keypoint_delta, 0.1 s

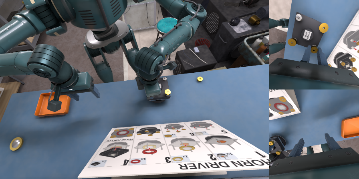R -236 423 197, -1 100 1, -100 -1 -8, 72. L 2 495 228, 1 100 -1, 19 -1 -98, 22. Base. Camera 587, -12 89 45, 99 13 0

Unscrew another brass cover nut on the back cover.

R500499500 L500500501507500510492500488 B500500500
